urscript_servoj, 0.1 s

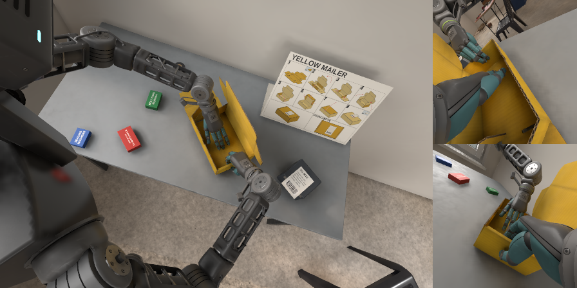R joints 15 35 -16 96 76 -77 -59, 492 -215 48, 1 14 -99, 26 96 14, 9, tips 15 38 122, 23 62 124, 7 63 123, -11 46 60. L joints 61 19 -82 75 81 -55 -54, 537 -28 17, 18 10 -98, 17 98 13, 28, tips 55 -104 75, 27 -144 96, 9 -148 107, -17 -145 98. Torso joints 310. Base. Camera 209 -273 913, 31 18 -93, 77 -62 14
servoj([0.2535, 0.6073, -0.2706, 1.6794, 1.3305, -1.3474, -1.0295]) # right
rq_move(230) # right
set_thumb([0.015, 0.038, 0.122]) # right
set_index([0.023, 0.062, 0.124]) # right
set_middle([0.007, 0.063, 0.123]) # right
set_ring([-0.011, 0.046, 0.060]) # right
servoj([1.0632, 0.3274, -1.4356, 1.3043, 1.4203, -0.9517, -0.9427]) # left
rq_move(182) # left
set_thumb([0.055, -0.104, 0.075]) # left
set_index([0.027, -0.144, 0.096]) # left
set_middle([0.009, -0.148, 0.107]) # left
set_ring([-0.017, -0.145, 0.098]) # left
set_torso([0.310])
set_base([0.000, 0.000, 0.0000])

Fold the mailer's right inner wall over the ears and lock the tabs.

servoj([0.3192, 0.5908, -0.3014, 1.6014, 1.3553, -1.4202, -0.9973]) # right
rq_move(234) # right
set_thumb([0.015, 0.040, 0.122]) # right
servoj([1.0869, 0.3820, -1.3886, 1.3705, 1.4817, -0.9856, -0.9608]) # left
rq_move(180) # left
set_index([0.027, -0.144, 0.097]) # left
set_middle([0.006, -0.152, 0.104]) # left
set_base([0.000, 0.000, -0.0003])
